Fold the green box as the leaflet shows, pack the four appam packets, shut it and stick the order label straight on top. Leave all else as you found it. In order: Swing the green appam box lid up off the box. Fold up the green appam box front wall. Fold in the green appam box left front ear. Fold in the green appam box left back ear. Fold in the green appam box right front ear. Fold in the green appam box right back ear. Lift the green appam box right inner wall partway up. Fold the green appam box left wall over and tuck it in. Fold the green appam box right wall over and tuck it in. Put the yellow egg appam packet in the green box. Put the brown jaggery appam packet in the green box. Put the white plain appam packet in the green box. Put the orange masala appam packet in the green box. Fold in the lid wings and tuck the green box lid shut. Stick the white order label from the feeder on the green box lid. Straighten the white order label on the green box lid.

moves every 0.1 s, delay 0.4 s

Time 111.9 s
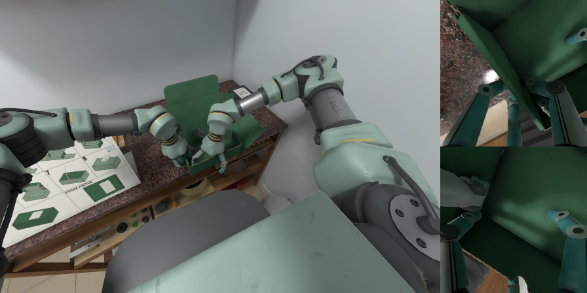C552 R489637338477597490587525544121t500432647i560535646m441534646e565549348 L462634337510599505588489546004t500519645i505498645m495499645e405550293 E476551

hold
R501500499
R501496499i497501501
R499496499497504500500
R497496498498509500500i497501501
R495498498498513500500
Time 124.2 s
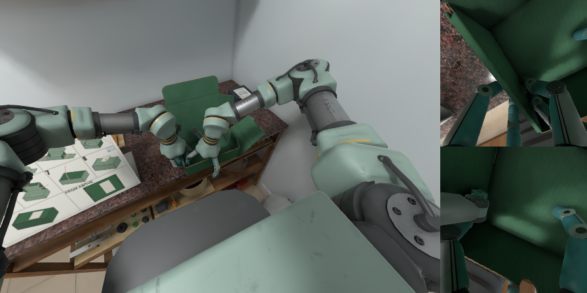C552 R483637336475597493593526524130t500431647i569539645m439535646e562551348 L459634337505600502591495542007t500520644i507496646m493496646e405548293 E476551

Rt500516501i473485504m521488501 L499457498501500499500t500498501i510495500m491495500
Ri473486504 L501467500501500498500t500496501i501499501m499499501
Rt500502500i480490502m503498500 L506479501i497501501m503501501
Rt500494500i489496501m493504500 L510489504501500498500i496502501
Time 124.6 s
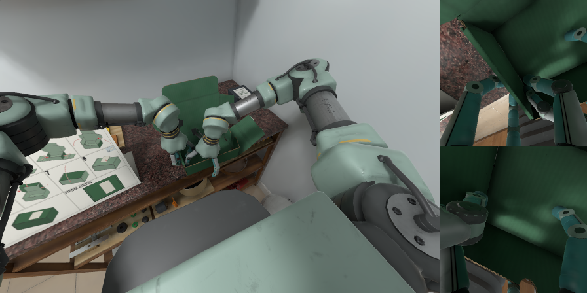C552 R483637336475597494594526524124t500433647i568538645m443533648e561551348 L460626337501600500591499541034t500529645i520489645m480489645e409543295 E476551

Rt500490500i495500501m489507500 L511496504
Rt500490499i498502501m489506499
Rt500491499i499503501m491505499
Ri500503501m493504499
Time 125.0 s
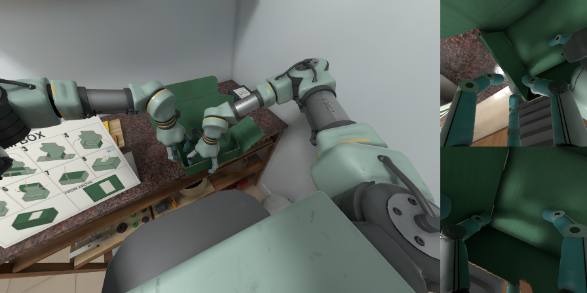C552 R483637336475597495594525524094t500446648i556529647m458524648e561551348 L461617337502600501591497541038t500525646i524486646m476486646e408536293 E476551

Rt500494499i500504500
Rt500494499i501504500m497502499
Rt500494499
Rm498501500
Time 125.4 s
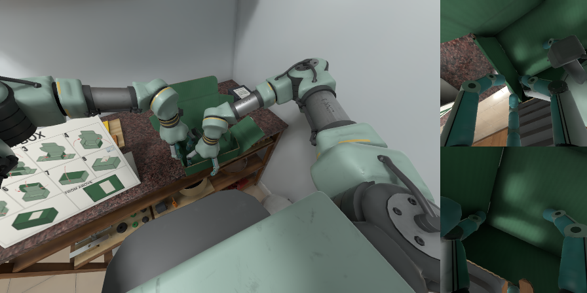C552 R483637336475597495594525524110t500438648i558530647m446531648e561551348 L463616338503600502591496541035t500525646i522487646m477487646e410536294 E476551

Rm498501500 L500500499
Rt500495499i501504500 L500502499
L499505499
L499508498
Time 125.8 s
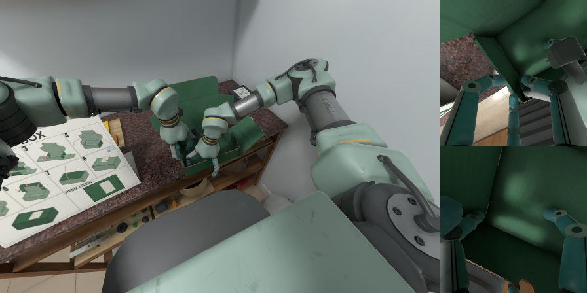C552 R483637336476597494594525524115t500436647i558530647m442533647e561551348 L463616339503600502591496541035t500525646i522487646m477487646e410536294 E476551

Rt500495500 L498509498
hold
hold
Rt500496499 Li500499501m501500501
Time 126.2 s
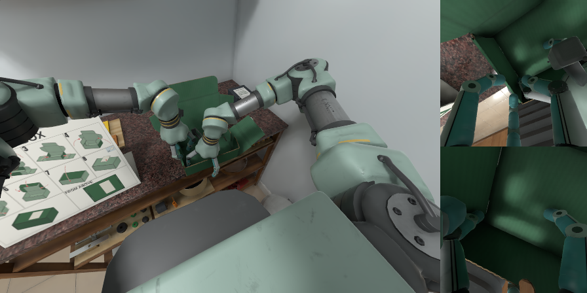C552 R483637336476597494594525524116t500436647i559530646m441534647e561551348 L463617339503600502591496541035t500525646i522487646m477487646e410536294 E476551

hold
Li500498501
Lm501499501
Rt500492500i500500501
Rt500495501i500500501 Li500497501
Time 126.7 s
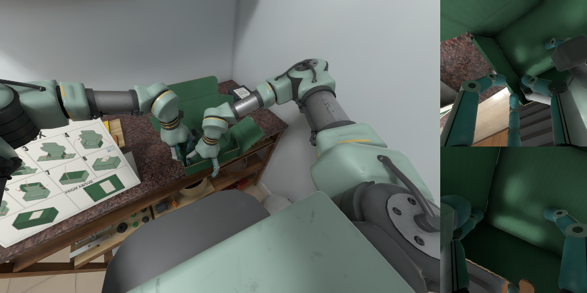C552 R483637336476597494594525524118t500434647i559530646m441534647e561551349 L463618339503600502591496541034t500525646i522489646m477488646e410537295 E476551

Ri500501500 Lm501499501
Rt500494500i500501500 L499504499
Rt500491499 Li499497501m501499501
Rt500488497
hold
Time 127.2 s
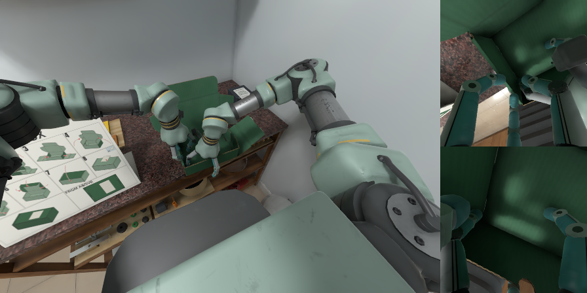C552 R483637336476597494594525524119t500432648i559529646m441534647e561551349 L463618339503600502591496541034t500525646i522488646m477488646e410537295 E476551

Li499496501m502498501
hold
hold
L498508499m502498501
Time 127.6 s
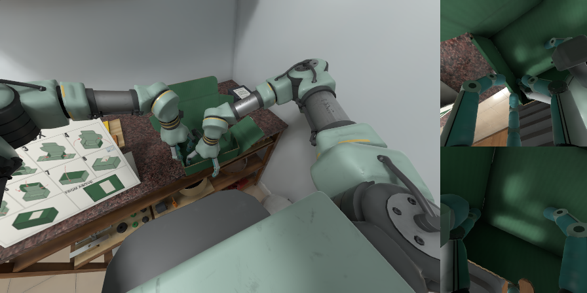C552 R483637336476597494594525524121t500429649i560528645m441534647e561551349 L463618339503600502591496541035t500525646i522488647m478488646e410537295 E476551

L498512499
L498516499
L498519499
L498520499
Lm502498502
hold
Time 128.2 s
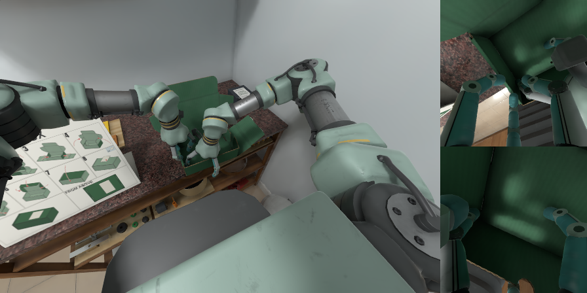C552 R483637336476597494594525524122t500428648i560528645m441534647e561551349 L463618339503600502591496541034t500525646i522487647m478487647e410538295 E476551

Li500496502
Lm502497503
Li500495502
hold
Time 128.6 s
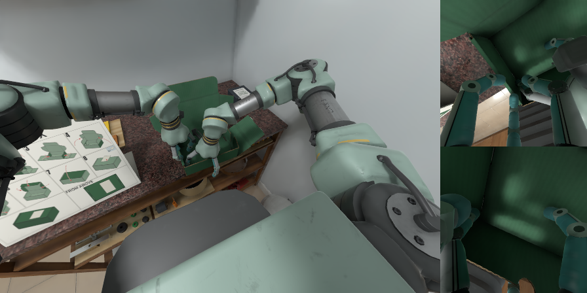C551 R483637337476597494594525524122t500428648i560528645m441534647e560552349 L463619340503600502591497541034t500525646i522488646m477488645e410538296 E476551

L498519498
L498520498i500495503m502497504
L498521498
L498522498m502496504
Li500494503m502496504
hold
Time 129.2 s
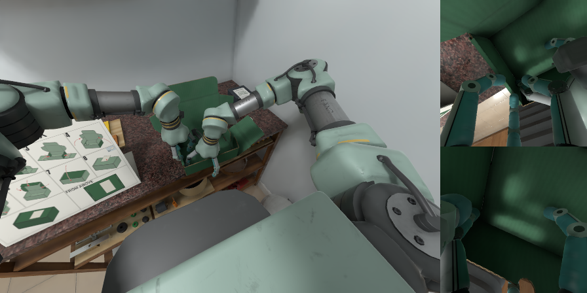C551 R483637337476597494594525524122t500428648i560528645m441534647e560552349 L463619340503600502591497541034t500525646i522488646m477488645e410538296 E476551

hold
Rt500502498 Lm502495504
Rt500503496 Li500493503
Rt500504495
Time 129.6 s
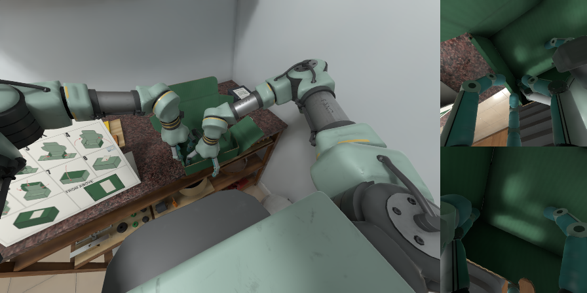C551 R483637337476597494594525524122t500428648i560528645m441534647e560552350 L463619340502600502591497541034t500525646i522488646m478488646e410538296 E476551

Rt500501498 Lm501495504
Rt500498501
Rt500498503 Lm501494504
hold
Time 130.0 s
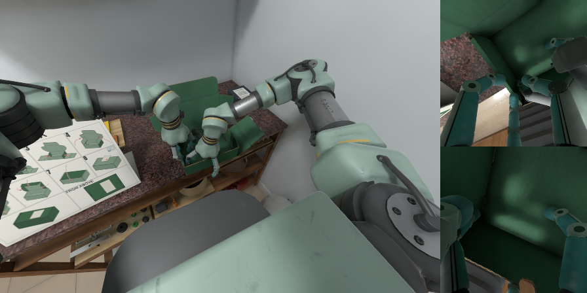C551 R483637337476597494594525524121t500430646i561529645m441534647e560552350 L463619340502600502591497541034t500525646i522488646m478488646e410538296 E476551

Rt500498502
Li500492503
Rt500497501
Rt500496500
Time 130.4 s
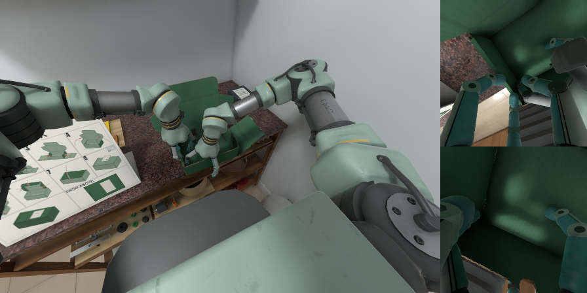C551 R483637337475597494594525524121t500430646i561530645m441534647e560552350 L463619340502600502591497541034t500525646i522488646m478488646e410538296 E476551

Rt500494498 Lm500494504
Rt500492497
Lm500494504
Rt500503499
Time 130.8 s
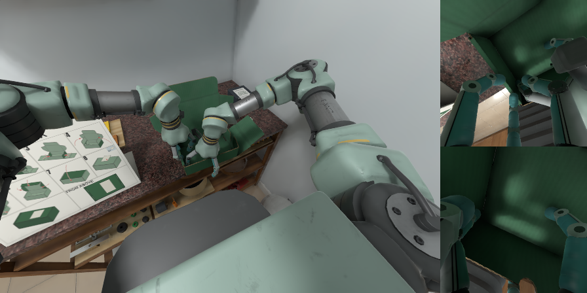C551 R483637337475597494594526524122t500430648i561530645m441534647e560552350 L463619340502600502591497541034t500525646i522488647m478488646e410538296 E476551

Rt500506499
Rt500508498 Lm500493504
Rt500503499
Rt500498500 Li500492503
Rt500496501
hold
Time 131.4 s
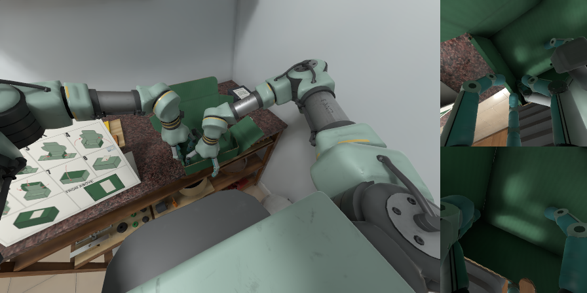C551 R483637337476597494594525524120t500431646i561529645m441534647e560552350 L463619340502600502591497541034t500525646i522488647m478488646e410538296 E476551

hold
Lm499493504
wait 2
R510485504t500510500i488498501m506497499 Li500491502
R522467508t500514500i485496501m509495499
R533450514i486496501m510495500
R539445517499502500500t500506500i488495500m511494500
R538449516498511498500t500503500i489494500m511494500
R534457515497522496500t500503500i489494500m510494500e535471485
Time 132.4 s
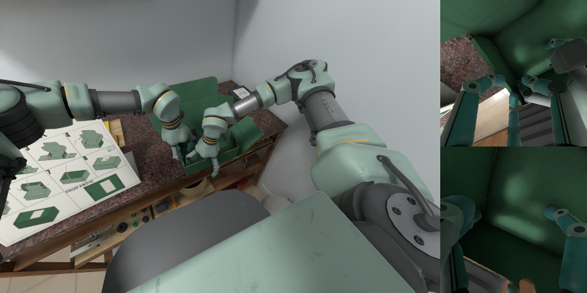C551 R483637337476597493594525524117t500434646i559530646m442533647e561551350 L463619340503600502591497541034t500525646i522487647m478487646e410538296 E476551

R525470512497534493500t500506500i490494500m510494500e521478490
R517482509496543492500t500508500i490494500m510494500e507486495
R511491507496549491500t500512500i490494500m510494500e499491499 Li500493503
R508494506496552491500t500512500i491495500m510494500
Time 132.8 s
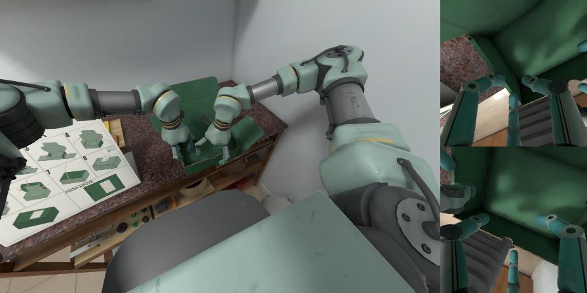C551 R494621341475597493594526521087t500446646i541524646m455526646e575542346 L463619340503600502591497541035t500525646i522487647m478487646e410538296 E476551

R507495506496552490500t500512500i496498500m509494500
R507495506496552490500t500512500i497499500m504497500
R508496506496552490500t500505500m501499500
R508496507496553491500t500507498i488493496m511494496 Li501493502
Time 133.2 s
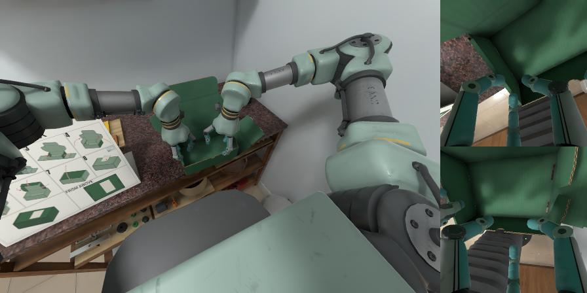C551 R502614345480598498596519481062t500455646i529517647m467519647e580536343 L463619340503600502591497541035t500525646i522487647m478487646e410538296 E476551

R507497510496553493500t500503500i499499500m502499500
R506497514497553495500t500509497i491494496m510494496
R505498520498553498500t500518493i482490490m519489490
R504499526500554500500t500499501i505503501m496502501e503506500
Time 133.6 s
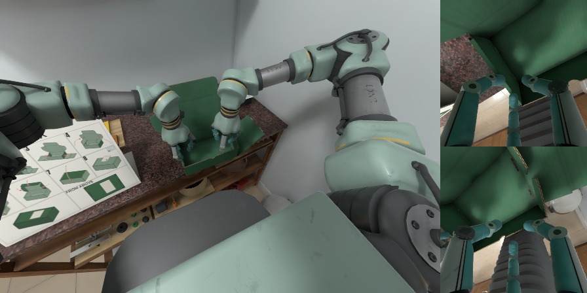C551 R505612347491600502572508431043t500469646i524514647m474515647e577535344 L463619340502600502591497541035t500525646i522487647m478487646e410538296 E476551

R504500530501554502500i511506505e507507499
R503500531501554503500i514508506e507507499
R503500531501554504500
R503500531502554504500 Lm498494504
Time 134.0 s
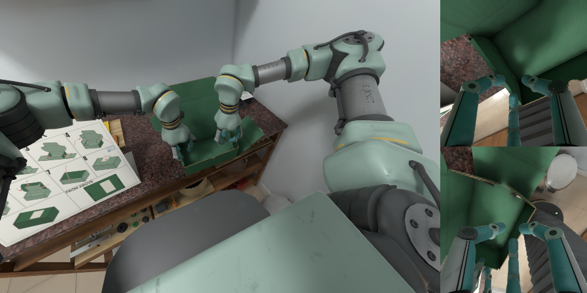C551 R507612350498600501524502403018t500479643i513507642m486508642e576536345 L463619340503600502591497541035t500525646i522487646m478487646e410538296 E476551

R503500532502554504500m499501501
R503502531502553504500
R502512528502547503500
R502521523501539503500
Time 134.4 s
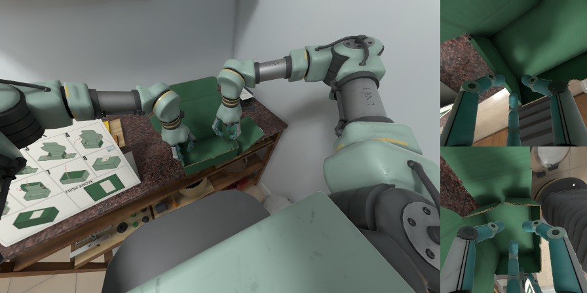C551 R509611360496600503466502406038t500473646i523513646m477513646e578538344 L463619340503600502591497541035t500525646i522487646m478487646e410538296 E476551

R501521515501526501500
hold
hold
R499501501500502500500 Li501494503
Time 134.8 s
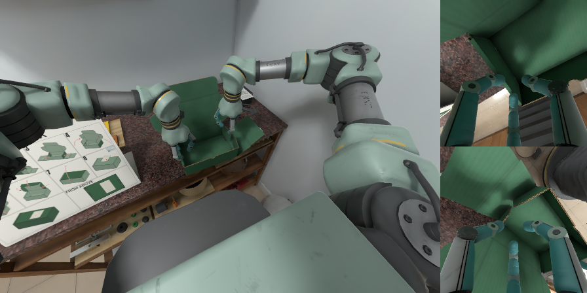C551 R510612369495600508421501439039t500472646i524514646m476514647e578542345 L463619340503600502591497541035t500525646i522487646m478487646e410538296 E476551

hold
hold
hold
hold
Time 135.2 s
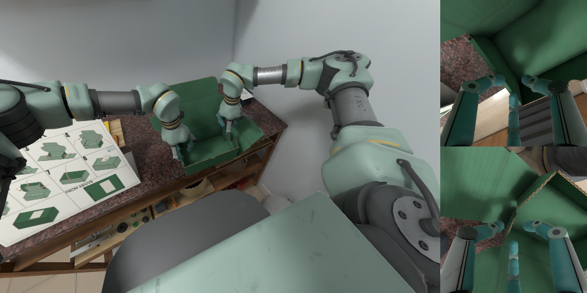C552 R510618373496599509409500459039t500472646i524514646m476514647e577546345 L463619340503600502591497541035t500525646i522487646m478487646e410538296 E476551

R498500501
R497501501
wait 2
Li502493503
hold
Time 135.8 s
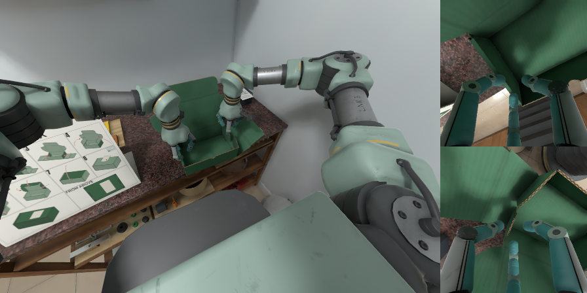C552 R510618373496599509409500459039t500472646i524514646m476514647e577546345 L463619340502600502591497541035t500525646i522487646m478487646e410538296 E476551

hold
R499509500t500505500i496498500m505497500
R498517500
R499525500t500505500i496498500m505497500
R499528501t500505500i496498500m505497500
R500529501t500505500i496498500m505497500
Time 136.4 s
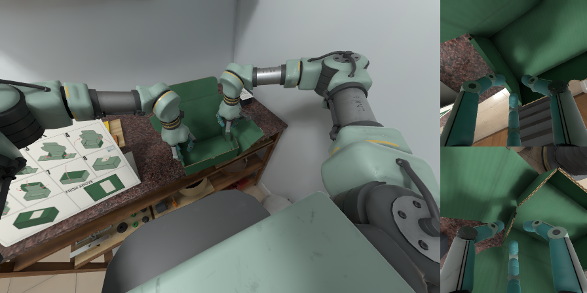C552 R510618373496599509409500459039t500472646i524514646m476514647e577546345 L463619340502600502591497541035t500525646i522487646m478487646e410538296 E476551

R500529501t500505500i496498500m505497500e497514501
R500521501t500505500i496497500m505497500
Rt500505500i496497500m505497500
Rt500505500i496497500m505497499 Li503493503
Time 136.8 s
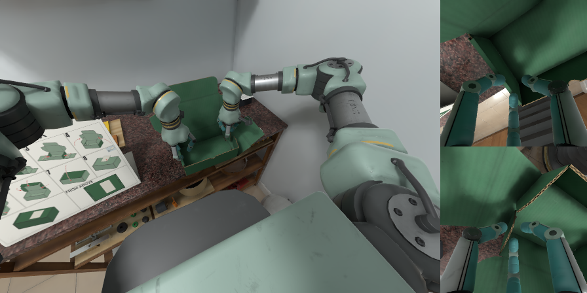C552 R510625373496599509409500459026t500480646i519511646m482510647e576549346 L463619340502600502591497541035t500525646i522487646m478487646e410538296 E476551

R500501500t500505500i496498500m505497499
Rt500505500i496498500m505497500
Rt500499500i496498500
Ri496497500m505496500
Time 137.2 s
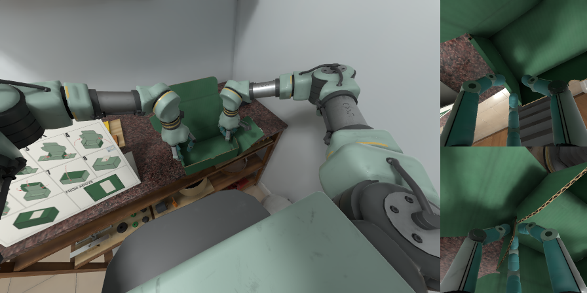C552 R510632373496599509409500459014t500486646i514508647m488507647e576553346 L463619340502600502591497541035t500525646i522487646m478487646e410538296 E476551

R499501500501500500500i495497500m505496499
R499502499501500501500i495497500
R498503497502500501500t500502499i498499499m503497498
R498504496503500502500t500514493i485492489m518489488
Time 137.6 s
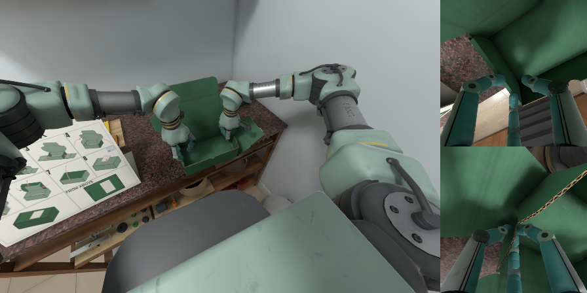C551 R510632373496599510409500459007t500488647i510506647m492506648e576553346 L463619340502600502591497541035t500525646i522487646m478487646e410538296 E476551

R498505496t500525485i472485475m530482473
R498506496503500501500t500530478i466481464m537478460
R498507496503500501500t500529479m536479461
R498505497i467482466m536479462
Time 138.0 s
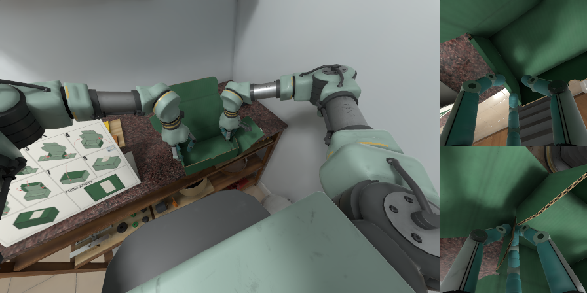C552 R510632373495599511409500459003t500487647i507503647m494504648e576554346 L463619340502600502591497541035t500525646i522487646m478487646e410538296 E476551

Rt500528480
R499502499
hold
Lm497493504
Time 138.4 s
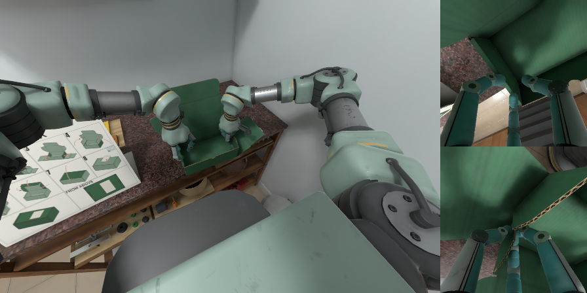C552 R510634372493599515409500459000t500490645i505502645m495503646e577555345 L463619340503600502591497541035t500525646i522487646m478487646e410538296 E476551

Lm497493505
R499500500t500522486i473485476m529483474 L497519498500500500500t500505500i507491503m493491504
R500493498t500508496i490494494m511494493 L497506498499500501500t500513500i516486502m484485504
R501483497500500500500t500499500i501500500m499500500 L497492498498500503500t500520500i527480501m473479502
R503468493t500498500i502501500m499501500 L497488497498500503500t500524500i538475498m461474499
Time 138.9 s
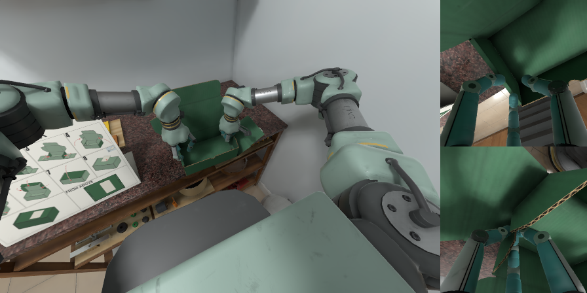C551 R510634372493599516409500459000t500490645i505502645m495503646e578555345 L463619340503600502591497541035t500525646i522487646m478487646e410538296 E476551

R504455490t500497499i502501499m498501499 L499489495499500504500t500519500i537478495m459475496
R505446486501500500500t500497499i503502499m497501499 L501490494500500504500i510497498m486495497
R507445486501497500500t500487500i512507500m487507499 L502493495499500504500i495507500m504507499
R517457491499481497500t500479501i519511501m479511500e515474492 L502496496499500504500i489510502m511510501
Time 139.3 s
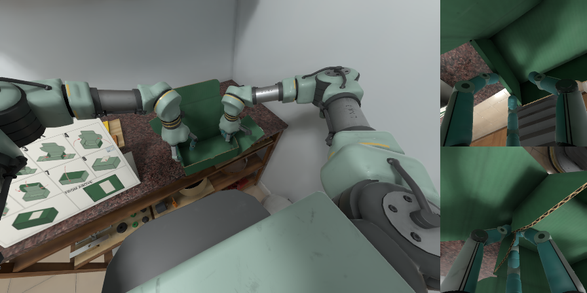C552 R510632370493599515409500459002t500488646i506503646m494504647e579554344 L463619339500600500591500541070t500541647i537474648m465476649e411537295 E476551

R529473497498463495500t500483501i518511501m481511500e522478488 L501501498498500503500m509507501
R539485501497448493500t500493501i512507501 L500515499
R543490503497441493500 L500531499
R544491503497438493500 L500543498500500501500
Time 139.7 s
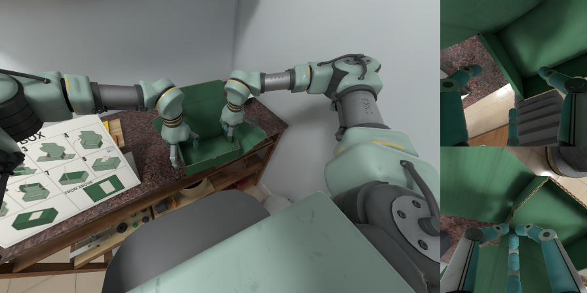C552 R512616367492598516410500457019t500479645i513507645m487508646e583547342 L463616337496600499591504541107t500556647i554467646m444467646e414534295 E476551

R544491502497437492500 L500548498
R544491502497437492500 L499545498
R544492502497437492500t500499500 L499540498
R545496503500437495500 L499531498
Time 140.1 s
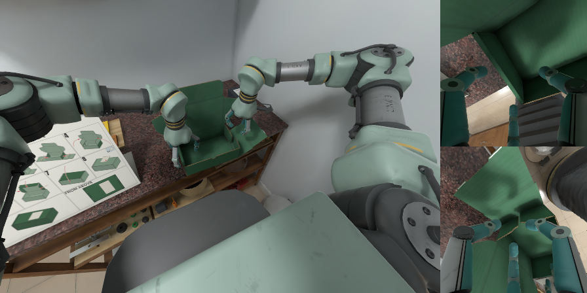C552 R524611367492599509443503418050t500467647i528516646m471517646e592540337 L463621337494600497591507541098t500556647i550471647m451471647e416536296 E476551

R546501504502437498500 L500523498
R548507505505437503500 L500514499
R549512505506437506500e536512471
R549515506507438508500 Lt500503501i498502500m502501500
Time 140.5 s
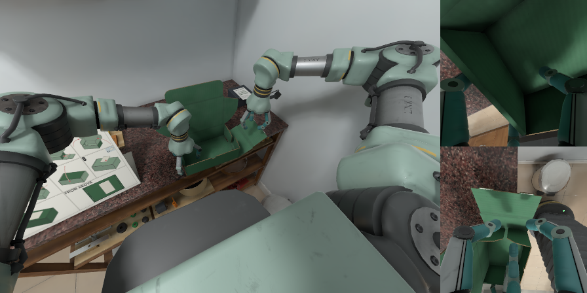C552 R538609368497600502507503400051t500467647i528516646m471517646e599537332 L463635337493600497591507541098t500556647i550471647m451471647e417546298 E476551

R548517508508438509500 Lt500496501i489507500m511506500
R547517508508440509500 Lt500489500i481511498m519511498
R545516507507442509500 Li485509498m515509498
R534511505506456507500 L497507497498500503500t500495501i497501500m503502500
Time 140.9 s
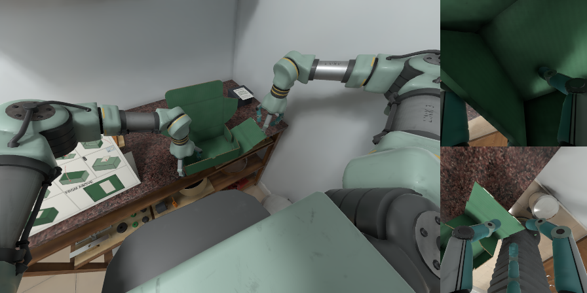C552 R552611370492600503568508427051t500466647i528516646m471517646e609539326 L463638338495600499591505541096t500554646i550471647m451471647e417549299 E476551

R520506502504473504500 Lt500489500i496503500m505505500
Lt500491500i498502500m503503500
Lt500492500i500502500m501503500
Li501501500m500502500
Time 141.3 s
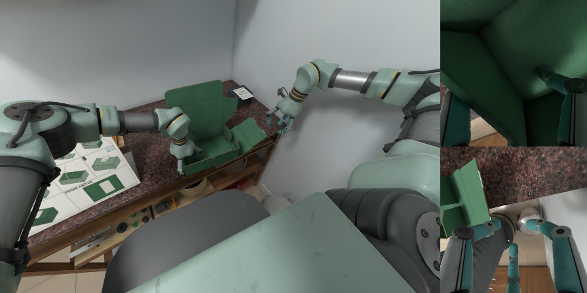C552 R566617373480598502596520482051t500466647i528516646m471517646e618545316 L463638338496600499591504541075t500552646i536478646m464477646e416550299 E476551

L498506497t500493500m499502500
Rt500497500i503502500m498501500 Lt500494500i502500500m499501500
R501506499t500489500i510506500m491505500 Lm499501500
R502515498t500481500i517510500m484509500 Lm499501500
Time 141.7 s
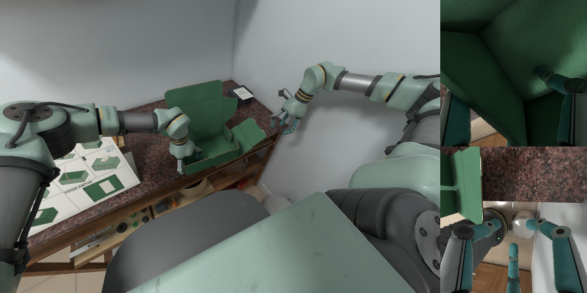C552 R570618373477597501597523498051t500466647i528516646m471517646e620546314 L463638338497600499591503540076t500552646i536478646m463477646e415550298 E476551

R504523497500501500500t500481500i517510500m483510500 Li502500500
R504527496i512507500 Lm499501500
R504529496
R503528496500501500500 Lt500495501
R494517493
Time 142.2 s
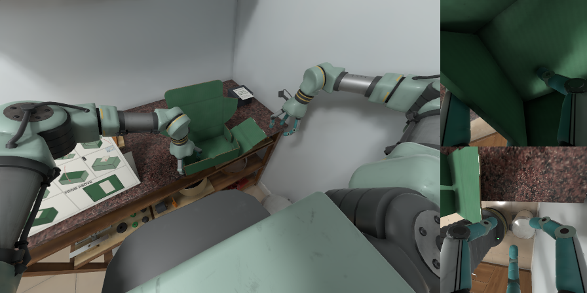C552 R570620373477597501597523499070t500456647i537521647m463521646e620547314 L463639338496600499591504540077t500552646i537477646m463476646e416550298 E476551

R481502489
R472484487500499499500
R468471488500497499500
R467465491500494498500
